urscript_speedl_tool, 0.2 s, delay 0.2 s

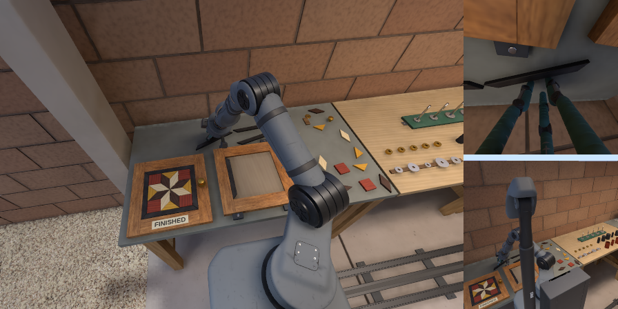R -106 745 704, -31 84 45, -49 26 -83, 30. Base. Head -10 52. Camera 768, 0 79 62, 100 0 0

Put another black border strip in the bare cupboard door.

speedl(in_tool([0.003, 0.003, -0.002, 0.00, 0.00, 0.00]), a=5)
rq_move(195)
set_base([0.000, 0.000, 0.00])
set_head([0.00, 0.00])
